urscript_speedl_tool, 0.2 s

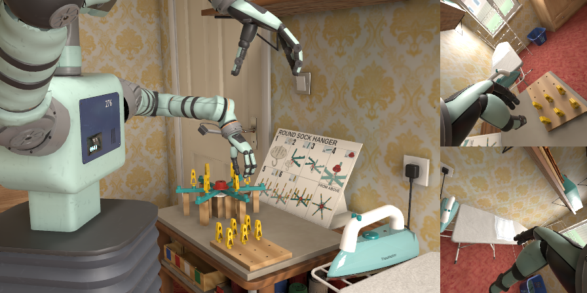R 74 29 760, 0 100 0, 98 0 -20, 81, tips 13 -10 103, 18 89 104, 3 90 105. L 53 345 1282, -1 100 1, -69 -2 72, 22, tips 12 -22 105, 18 -57 106, 4 -56 105. Base. Camera 567, -1 20 98, 100 3 0

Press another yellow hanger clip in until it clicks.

speedl(in_tool([0.000, 0.000, 0.000, 0.00, 0.00, 0.00]), a=5) # right
rq_move(0) # right
set_thumb([0.000, 0.000, 0.000]) # right
set_index([0.000, 0.000, 0.000]) # right
set_middle([0.000, 0.000, 0.000]) # right
speedl(in_tool([0.007, -0.153, 0.185, 0.02, -0.01, 0.35]), a=5) # left
rq_move(184) # left
set_thumb([0.000, 0.000, 0.000]) # left
set_index([0.000, 0.000, 0.000]) # left
set_middle([0.000, 0.000, 0.000]) # left
set_base([0.000, 0.000, 0.00])
